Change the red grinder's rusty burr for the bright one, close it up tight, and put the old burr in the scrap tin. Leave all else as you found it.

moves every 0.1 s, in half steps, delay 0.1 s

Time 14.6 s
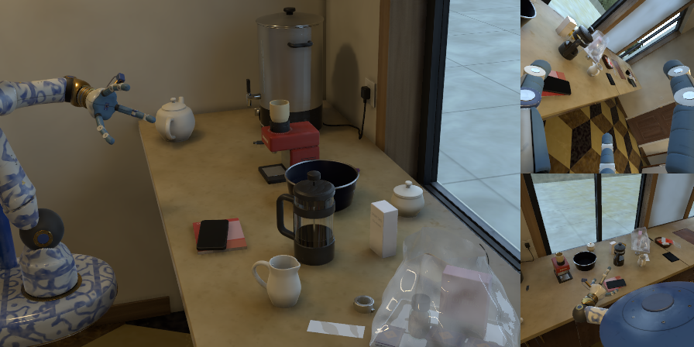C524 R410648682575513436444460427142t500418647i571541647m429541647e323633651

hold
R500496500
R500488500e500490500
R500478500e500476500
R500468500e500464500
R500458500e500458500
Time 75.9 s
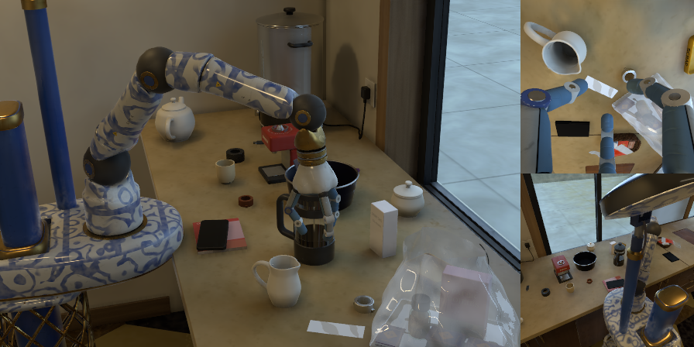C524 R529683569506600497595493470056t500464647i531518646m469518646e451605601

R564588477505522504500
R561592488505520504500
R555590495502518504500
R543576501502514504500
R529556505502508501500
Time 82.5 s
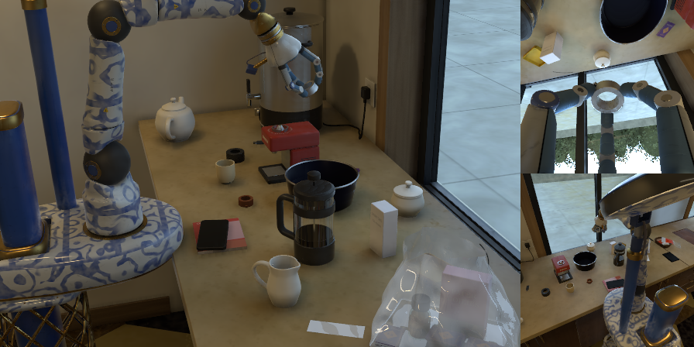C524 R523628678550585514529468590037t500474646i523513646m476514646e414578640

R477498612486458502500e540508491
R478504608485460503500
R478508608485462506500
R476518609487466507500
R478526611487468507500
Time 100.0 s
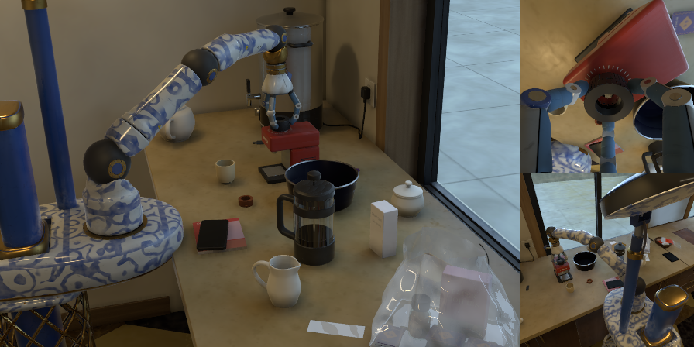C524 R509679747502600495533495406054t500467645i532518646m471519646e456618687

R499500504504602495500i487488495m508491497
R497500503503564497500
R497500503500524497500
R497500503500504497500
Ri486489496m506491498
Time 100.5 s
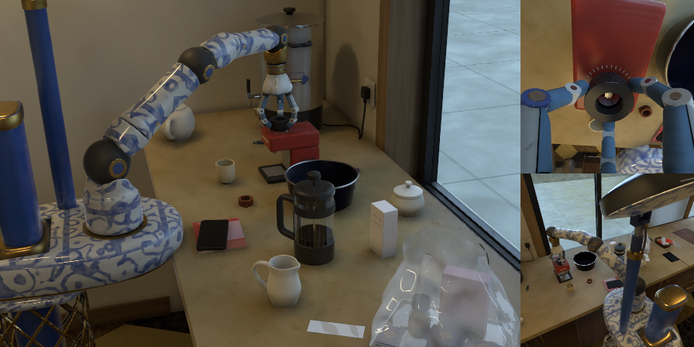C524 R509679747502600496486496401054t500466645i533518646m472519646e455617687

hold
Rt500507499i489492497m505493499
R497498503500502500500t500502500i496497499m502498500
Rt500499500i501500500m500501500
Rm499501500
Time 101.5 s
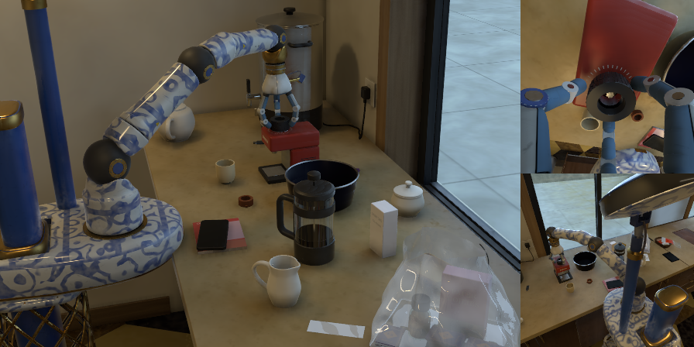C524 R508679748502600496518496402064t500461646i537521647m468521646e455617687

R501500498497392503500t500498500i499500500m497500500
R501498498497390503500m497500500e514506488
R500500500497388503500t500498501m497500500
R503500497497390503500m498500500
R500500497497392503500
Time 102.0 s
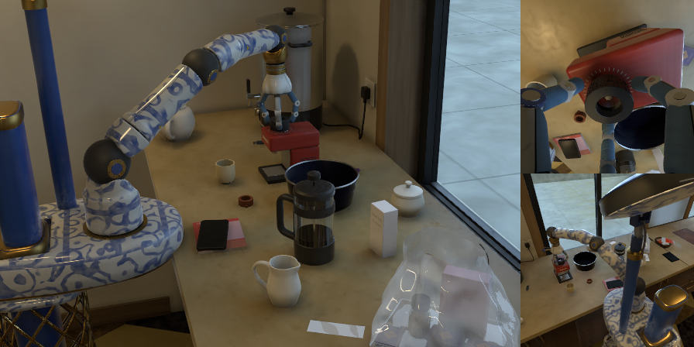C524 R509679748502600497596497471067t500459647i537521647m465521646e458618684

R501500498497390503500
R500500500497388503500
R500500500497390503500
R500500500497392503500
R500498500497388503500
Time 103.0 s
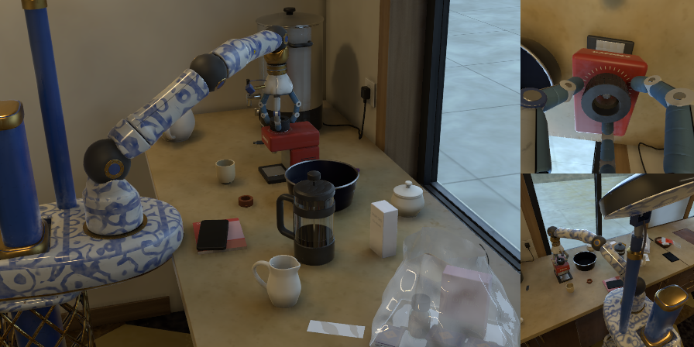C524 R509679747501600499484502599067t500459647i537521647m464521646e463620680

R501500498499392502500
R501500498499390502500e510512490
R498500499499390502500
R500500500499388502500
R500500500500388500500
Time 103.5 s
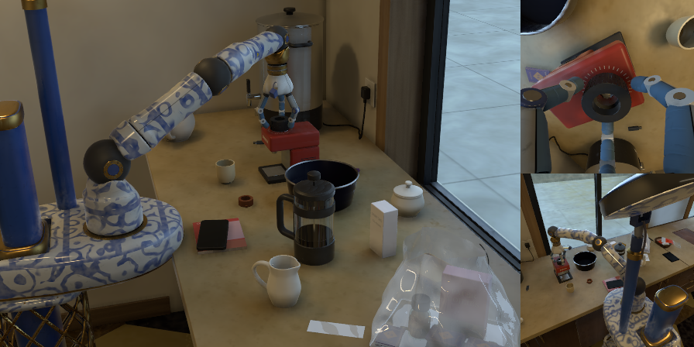C524 R509679747500600499408500539067t500459647i537521647m464521646e465623679

R501500498500388500500
R500498497500398500500
R500498500500434500500
R500500500500476500500
R500500500500496500500
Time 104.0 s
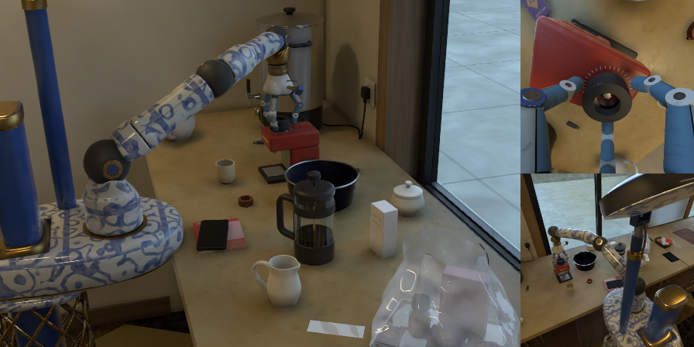C524 R509679747500600500402500480067t500459647i536521647m464521646e467624678

hold
Rt500503500i497499500m502498500
Rt500509500i492496500m506496500
Rt500512500i489494500m510494500
Rt500512500i489494500m510494500
Rt500502499i498499499m500499500
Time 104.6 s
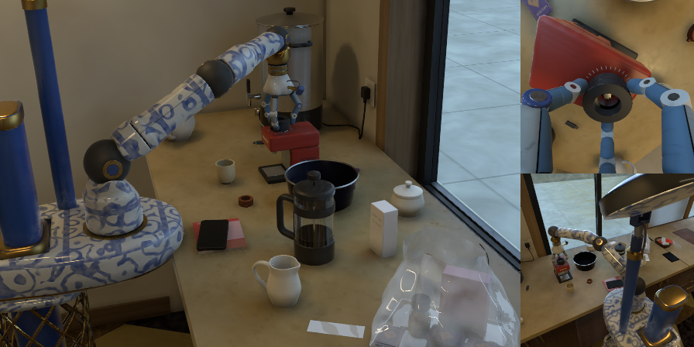C524 R509679747500600500402500480055t500465648i531518648m469518647e467624678

Rt500507497i492495497m506496498
Rt500512495i486491494m513492495
Rt500516495i482489493m517490494
R498498499500504500500
R498498499500522500500
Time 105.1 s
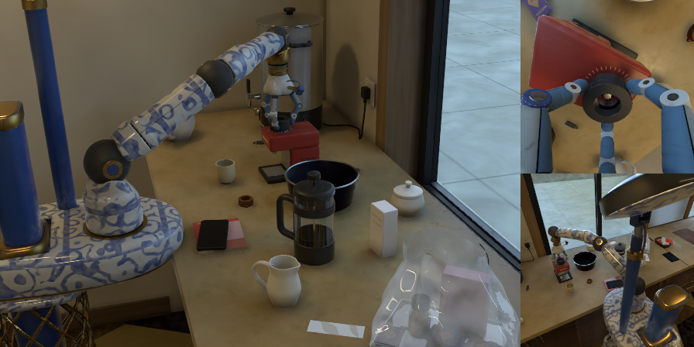C524 R509679747500600500402500481054t500465647i530517647m470518646e467624678

R498498499500546500500i483490494e500502500
R498498499500576500500
R500498500502598501500
R499498502502608501500
R497498500501612498500
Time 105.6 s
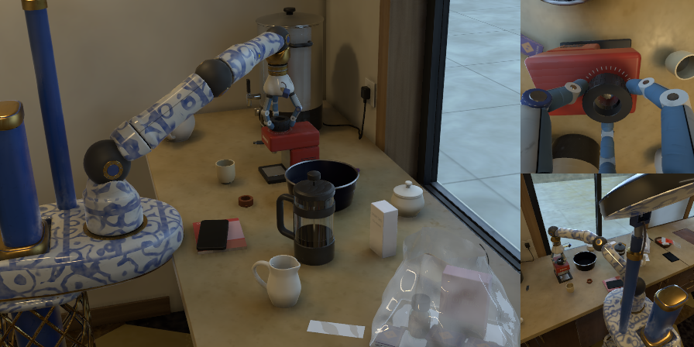C524 R509679747500600500413500550054t500465647i530517647m470518646e465623679

R497498500501612498500
R498498499502612501500
R500498500502612501500e495496503
R500498500502610501500
R499498502503612500500
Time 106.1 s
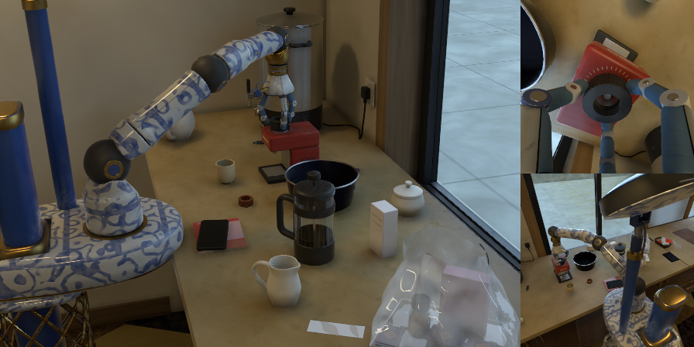C524 R509679747500600500507500600054t500465647i530517647m470518646e463620680

R500498500503612500500
R500498500502612501500
R500498500502612501500
R499498502503612500500e494494501
R499498502501612498500
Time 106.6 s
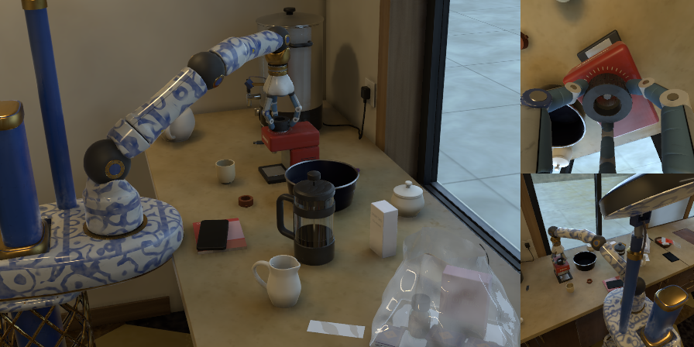C524 R509679747500600500589500546054t500465647i530518647m470518647e461619681

R500498500503612500500i484490494m516489494
R500498500503610500500
R500498500503612500500
R500498500502612501500
R500498500502612501500
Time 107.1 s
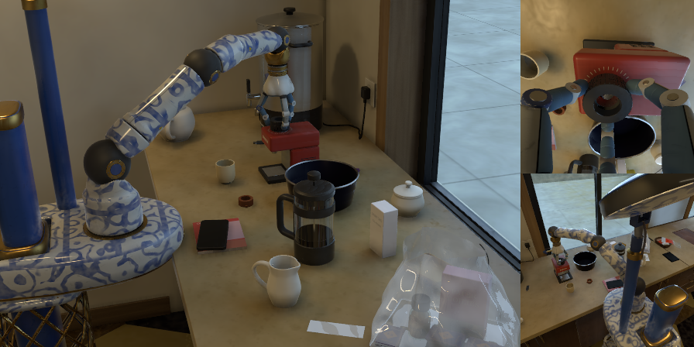C524 R509680747499600500586501450054t500465647i530518647m470518646e459617683

R500498500501612498500
R497498500501612498500e493492502
R498498499501612498500
R500498500502612501500
R500498500502606501500
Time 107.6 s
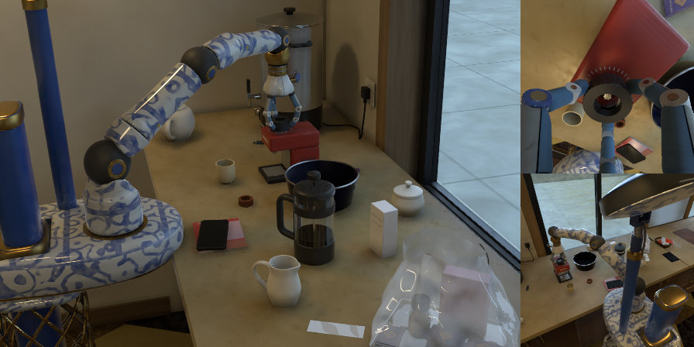C524 R509680747500600500513500401054t500466647i531518647m470518646e457616685

R498498499500568500500
hold
Rt500514496i482490494m515488494
hold
Rt500511497i487492496m511491496
R500496500500502500500t500504499i495497499m504497499
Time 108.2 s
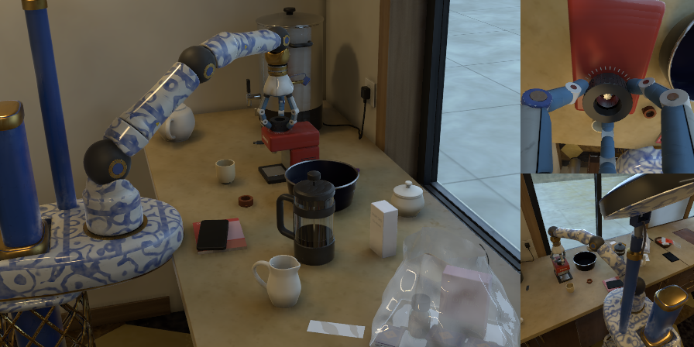C524 R509680747500600500483500401054t500465647i531517647m470518646e456616685

Rt500499500i501500500m500501500
Rt500499500i501501500m499501500
R498496499501496498500t500498500i501501500m499501500
R498498499500476500500t500498500i502501500m498501500
R500500500500452500500t500495500i504502500m495502500
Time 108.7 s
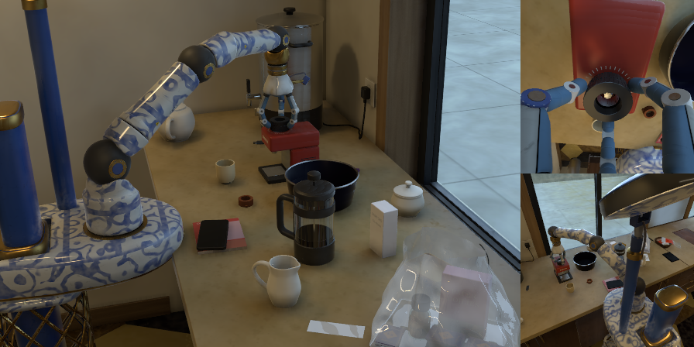C524 R509679747500600500494500400060t500462647i533519647m468520647e456616685

R500502500500424500500
R500502500498402499500m497501500
R500500500498390499500
R500500500498390499500m499500500
R501500498498390499500
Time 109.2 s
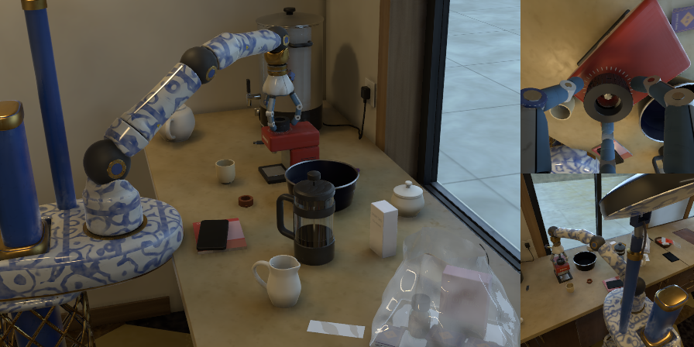C524 R509679747501600500575500434068t500458647i536521647m464521647e457616684

R500498497498390499500e516504490
R500500500497390500500
R500500500499390502500
R500500500499388502500
R498500499498390499500
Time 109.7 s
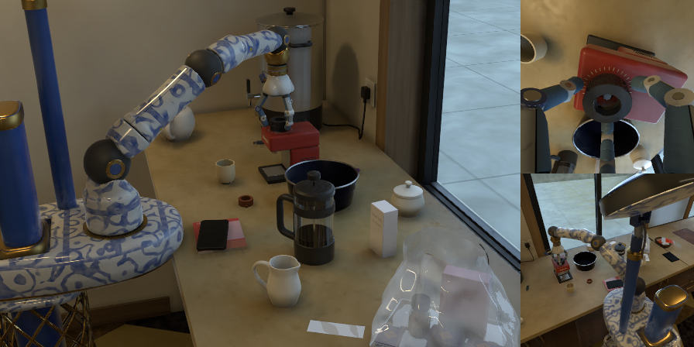C524 R509679747500600500596500528068t500458647i536521647m464521647e460618682

R501500498498390499500
R500498500498388499500
R500500500499390502500
R498500499497390500500e513512493
R501500498498388499500
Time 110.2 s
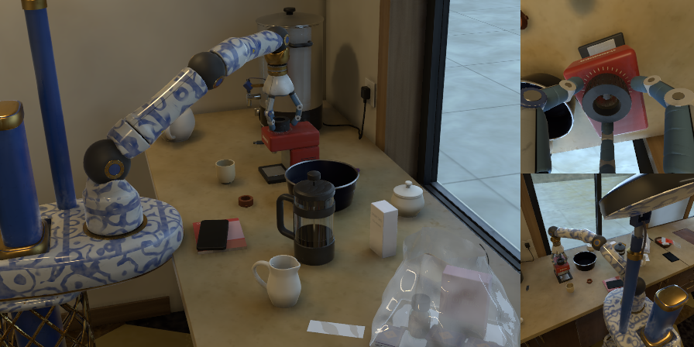C524 R509679747500600500527500596068t500458647i536521647m464521647e463620680

R500500500500388500500
R500500500500388500500
R500500500498390499500
R498500499498390499500
R498500499497390500500
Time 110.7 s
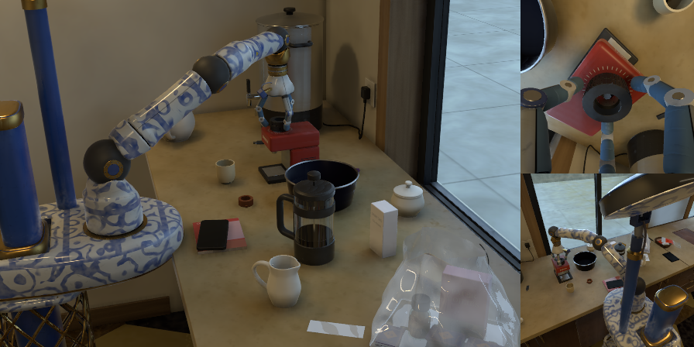C524 R509679747500600500440500580068t500458647i536521647m464521647e465621678

R501500498498390499500
R500500500498390499500e511512496
R500498500498390499500
R500500500498396499500
R500500500500434500500
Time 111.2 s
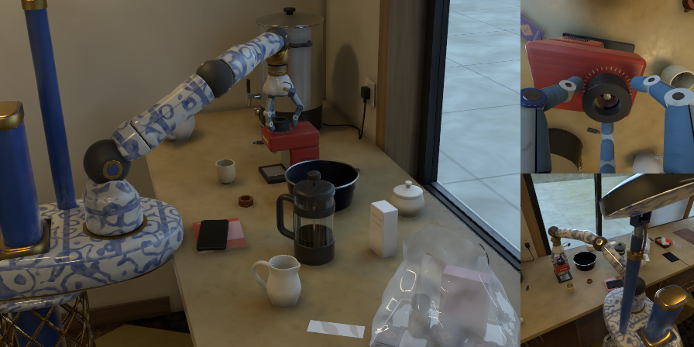C524 R509679747500600500400500493068t500458647i536521647m464521647e467624678

R500500500500476500500
R500500500500496500500
hold
Rt500503500i497498500m502498500
Rt500509500i492496500m507496500
Rt500513500i489494500m510494500
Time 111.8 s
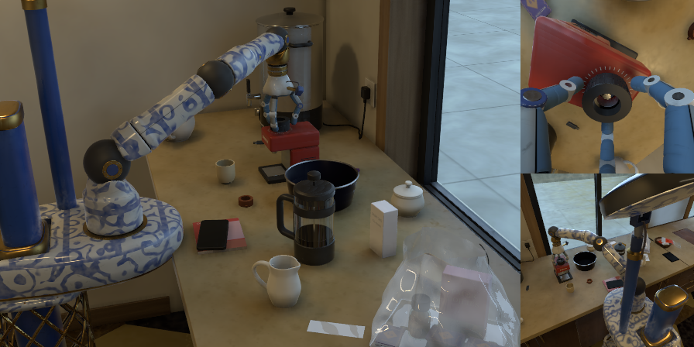C524 R509679747500600500402500482062t500462647i534519647m466520647e467624677

Rt500513500i488494500m510494500
Rt500502499i497498499m501499500
Rt500507497i491494496m508495497
Rt500512495i485491493m514491494
Rt500516494i481489492m518490493
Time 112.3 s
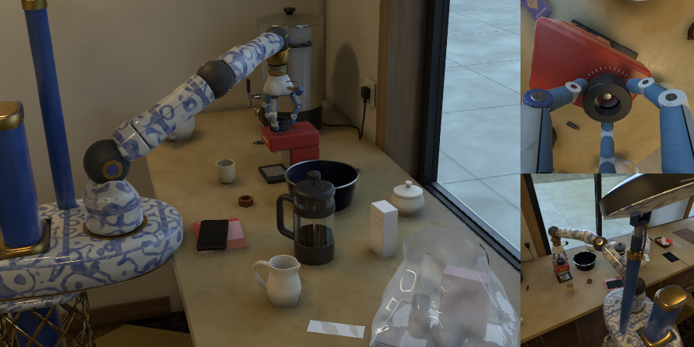C524 R509680747500600500402500482055t500465647i530517647m469518647e467624677

R500498500500504500500
R500498500500522500500t500515495m517490494
R498498499500546500500
R498498499500576500500m516489494
R500498500502598501500
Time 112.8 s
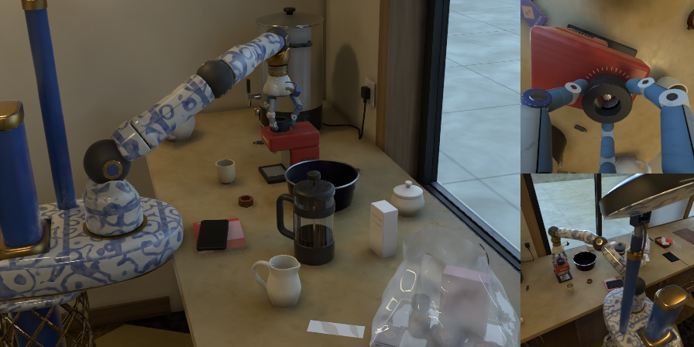C524 R509680747500600500401500514054t500465646i530517647m470518647e466623678

R500498500503610500500e496494502
R500498500501610498500
R500498500502610501500
R500498500502612501500
R500498500502610501500
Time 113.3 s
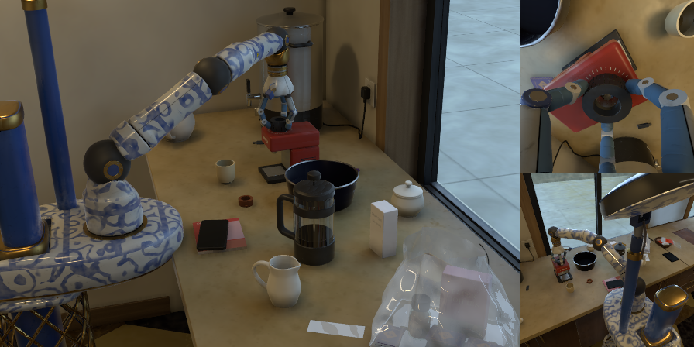C524 R509680747500600500459500591054t500465646i530517647m470518647e464621679

R500498500502610501500
R500496500502612501500e495494503
R500496500501610498500
R500498500501612498500
R498498499503612500500
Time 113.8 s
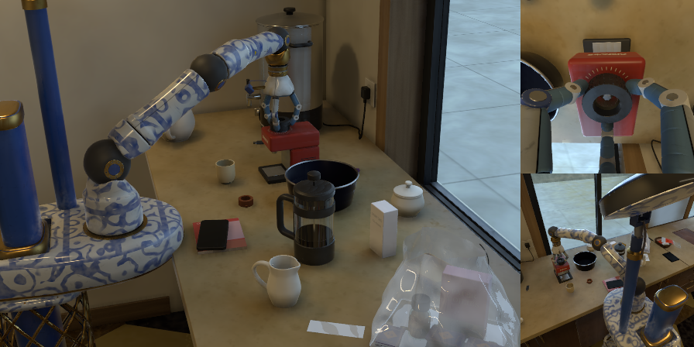C524 R509680747500600500546500589054t500465646i530517647m470518647e462619680

R500496500502612501500
R500496500502610501500
R500498500503610500500e494494501
R498496499503612500500
R498496499501610498500
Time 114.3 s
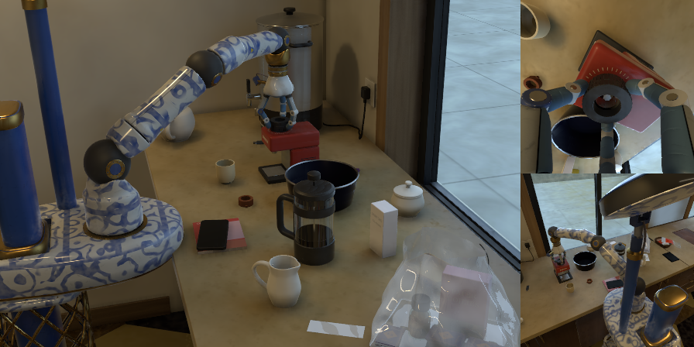C524 R509680747500600500600500497054t500465646i530517647m470518647e460618682

R500496500501610498500
R498496499503612500500
R498496499503612500500
R498496499502610501500
R498496499502612501500
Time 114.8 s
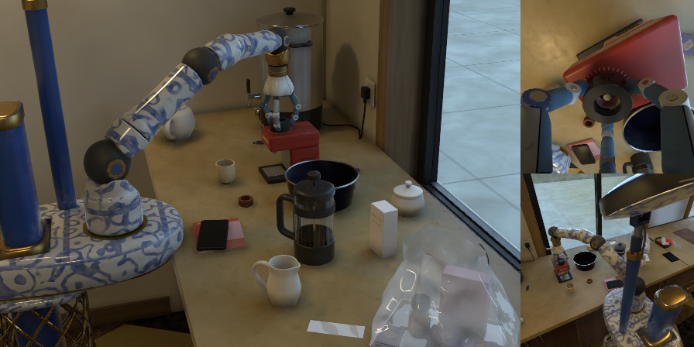C524 R509680747500600500551500414054t500465646i530517647m470518647e457616684

R498496499500612500500t500514496m516488493e493496505
R497496500501602498500
R497496500501566498500
R497496500500524500500
R500496500500504500500
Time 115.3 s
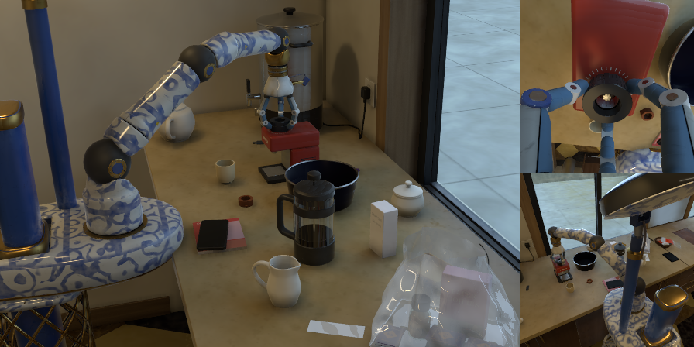C524 R509680747500600500483500401054t500465646i530517647m470518646e456615685

hold
Rt500511497i486492495m512491496
R497496500500500500500t500504499i495497499m504497499
R497496500500502500500t500499500i501500500m500501500
Rt500499500i501500500m499501500
R500496500500494500500t500498500i501501500m498500500
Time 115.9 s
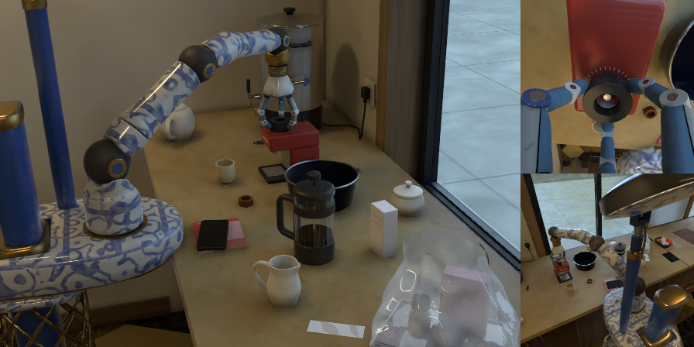C524 R509680747500600500482500402058t500464647i532518647m469519647e456615685

R500498500500476500500t500498500i501501500m498500500
R500500500498452499500t500495500i505503499m495502500
R498502499498424499500m496502500
R498500499498402499500i503502499
R501500498500390500500
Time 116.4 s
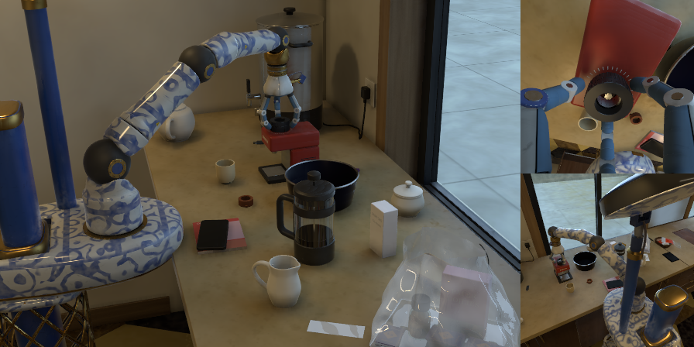C524 R509680747500600500524500403067t500459647i537521647m465521646e456615684

R501500498499390502500
R500500500497390500500
R500500500498390499500e513508490
R501498498500390500500
R501500498500390500500
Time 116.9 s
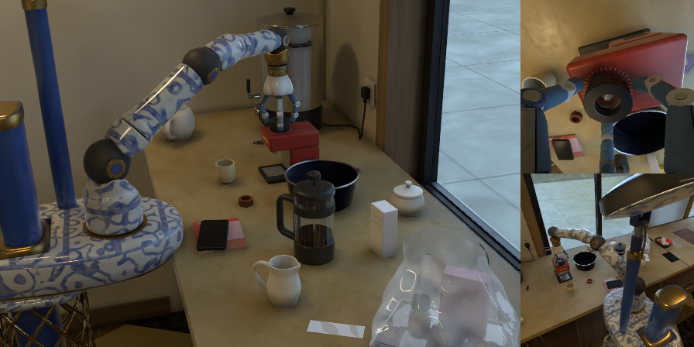C524 R509680747500600500598500478068t500458647i537521646m464521646e460617682

R500500500498388499500
R500500500498390499500
R500500500497388500500
R500500500497388500500
R500500500498388499500e512508492
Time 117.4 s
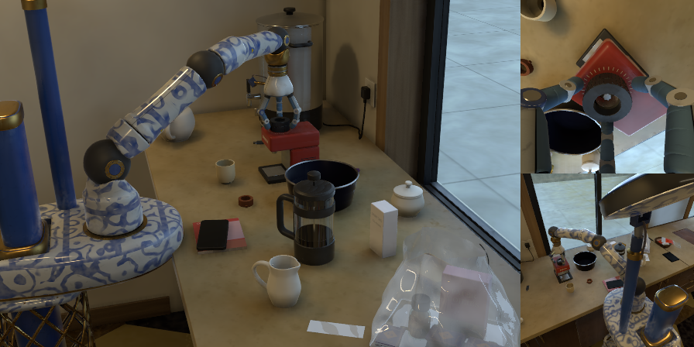C524 R509680747500600500577500564068t500458647i537521646m464521646e461619681

R498498499500390500500
R498500499499390502500
R500500500498390499500
R500500500498390499500
R500498500498390499500
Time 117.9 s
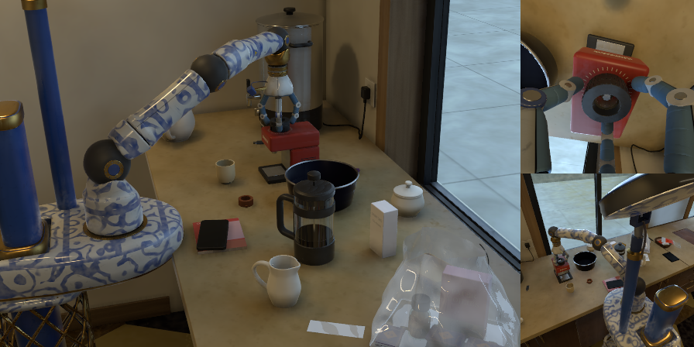C524 R509680747500600500486500599068t500458647i537521646m464521646e464621679

R500500500498390499500e512512494
R500500500498390499500
R501500498497390500500
R498500499497390500500
R500500500498388499500
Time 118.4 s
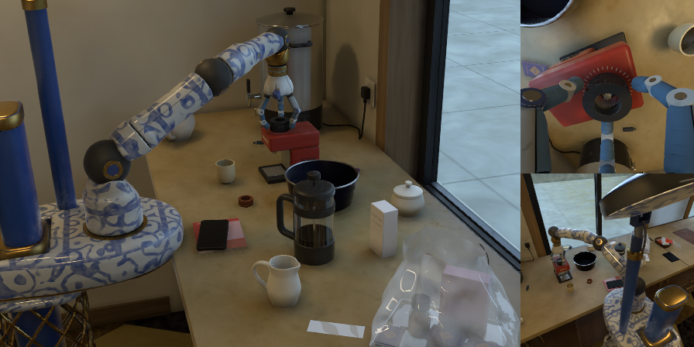C524 R509680747500600500409500541068t500458647i537521646m464521646e466623678

R500498500500396500500
R500500500500434500500
R500500500
R500500500500496500500
hold
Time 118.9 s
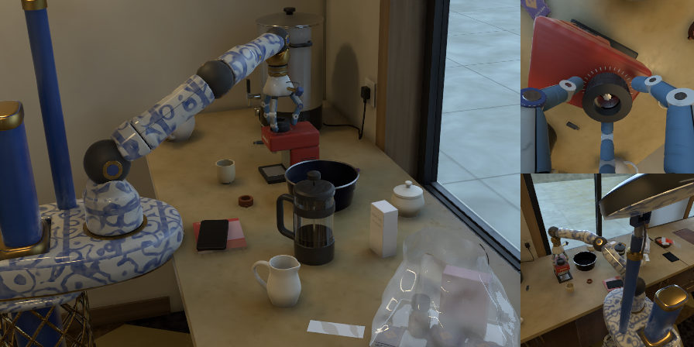C524 R509680747500600500402500482068t500458647i537521646m464521646e467624678

R500500500
Rt500503500i498499500m502499500
Rt500509500i493496500m507496500
Rt500512500i490494500m510494500
Rt500512500i490494500m510494500
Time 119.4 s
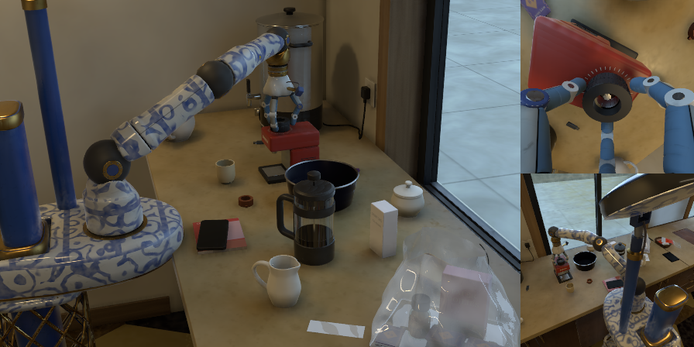C524 R509680747500600500402500482055t500465648i531518647m469518647e467624678

Rt500502499i499499500m501499500
R498500499t500511496i488493496m513492495
Rt500520492i477486490m524486489
Rt500528488i469482484m532482483
R498498499500504500500t500527489
R498498499500522500500
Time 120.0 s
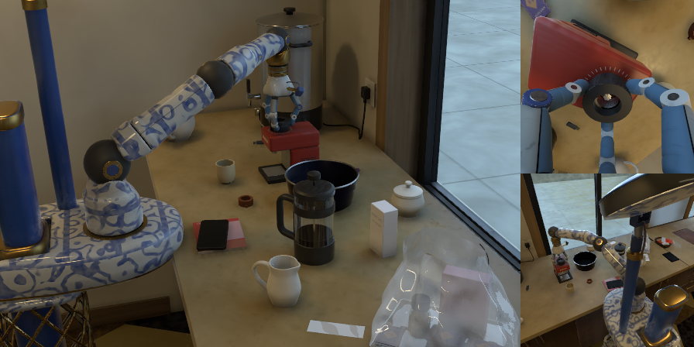C524 R509680747500600500401500483053t500466646i530517646m470518646e467624678

R498498499500546500500i470483485m530481484
R498498499500576500500e500498500
R498498499502600501500
R498498499503612500500
R498498499501614498500
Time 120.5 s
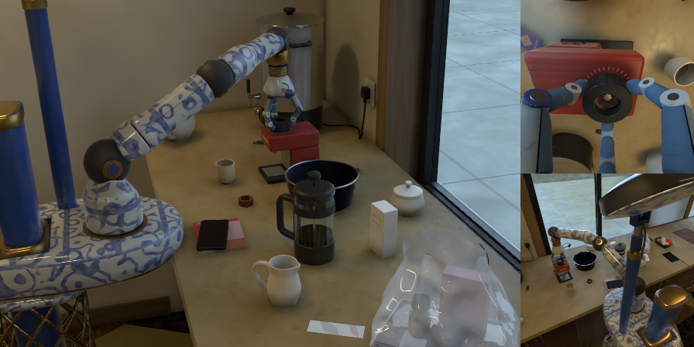C524 R509680747500600500415500552053t500466646i530517646m470518646e466622678

R498498499502612501500
R499498502502612501500
R499498502502610501500
R499498502503612500500e493494502
R500498500503612500500
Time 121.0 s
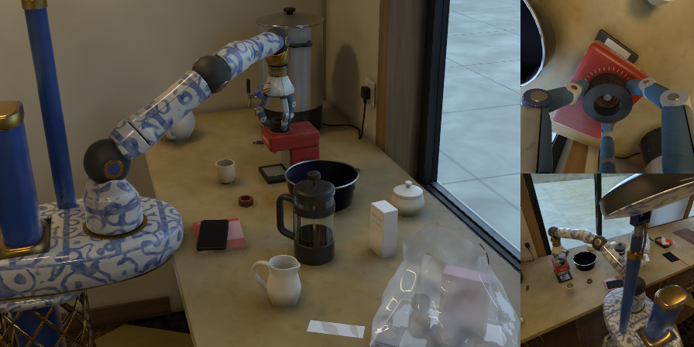C524 R509680747500600500501500600053t500466646i530517646m470518646e464620679

R500498500502612501500
R499498502502612501500
R499498502503612500500
R499498502501612498500
R500498500501612498500e494492501
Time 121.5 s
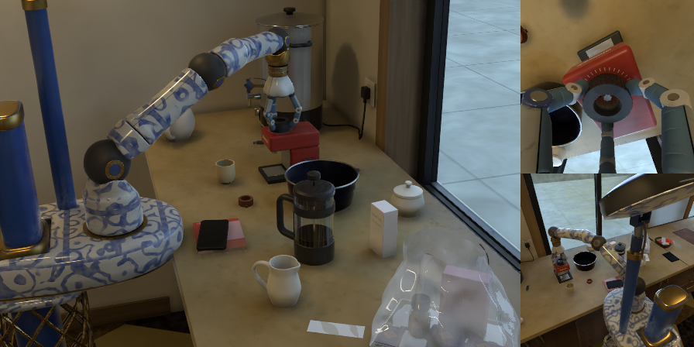C524 R509680747500600499586501552053t500466646i530517646m470518646e461619681

R500498500503612500500
R500500500503614500500
R500500500501614498500
R500502500501612498500t500525490m530480484
R500502500503612500500
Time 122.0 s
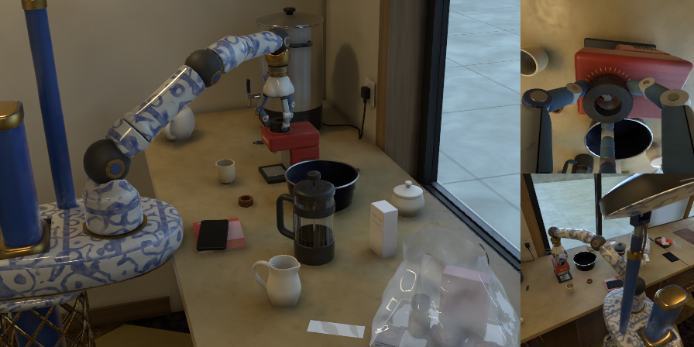C524 R509680747500600500593500463053t500467646i530518646m470518646e459617683

R500502500503612500500
R500504500501614498500
R502502501500608500500i466489485m525476485
R502502501500570500500i463494485m521471485
R502502501500528500500
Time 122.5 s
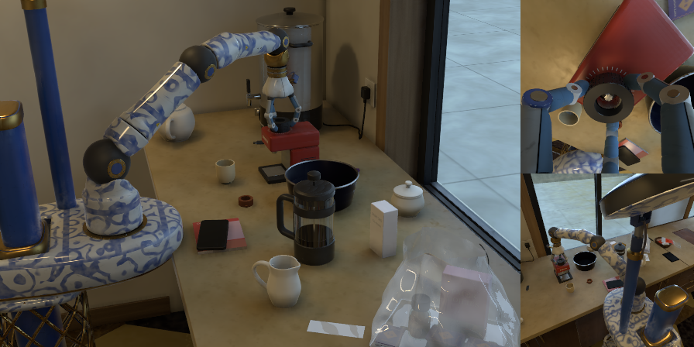C524 R509681747500600500521500402053t500467646i534512646m475523645e456616685

Ri463494485m522470485
R501502498500504500500i463495485m522469485
hold
Ri462496485m521468485
R500502500500504500500
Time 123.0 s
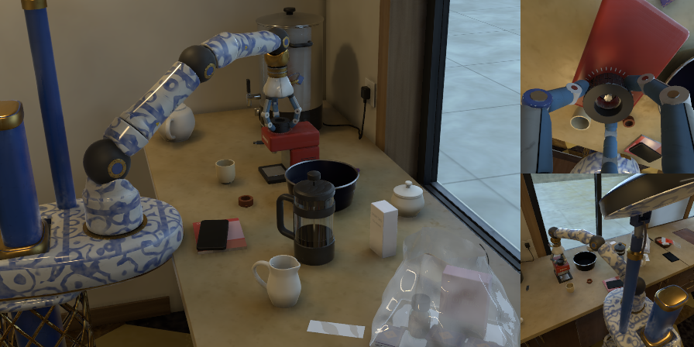C524 R509681747500600500519500402053t500467646i533513646m473521646e456615685

R500502500500514500500i462497485m521468484e505504497
R500502500500524500500
R501502498500528500500
R501502498500528500500i462498484
R501502498500526500500
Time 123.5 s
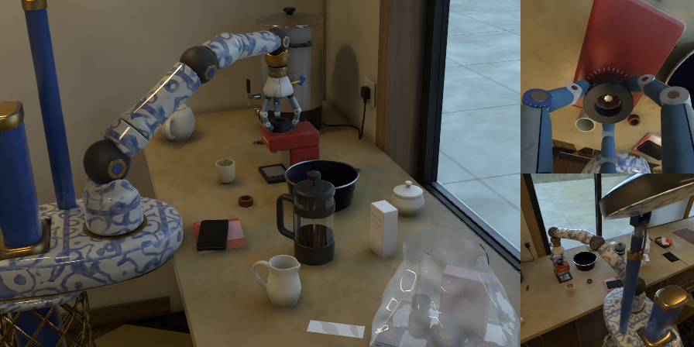C524 R509681747500600500506500400053t500467646i533513646m472519646e456616685

R501502498500524500500i461499484
R501502498500524500500
R500502497502524501500i460500484m522469483
R500502497502524501500
R501502498500524500500t501524491i459502484m523469483
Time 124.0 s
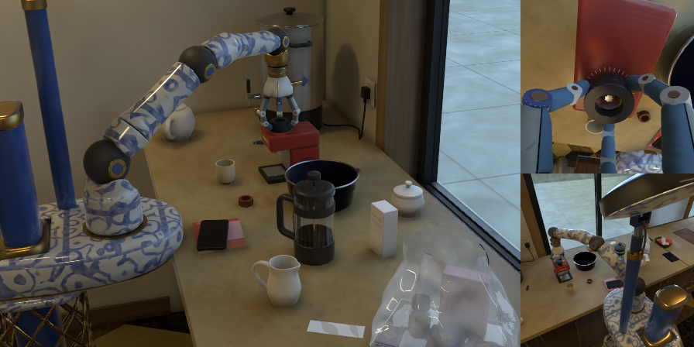C524 R509681747500600500491500400053t500467646i534513646m472518646e456616685

R501500498500520500500
Rt501524491i459504484m523468483
hold
Rt501523491m523466483
Rt501518494i468502489m521474488
R497500497t500506498i491499498m507492498
R497500497500510500500t500499500i500501500m500500501
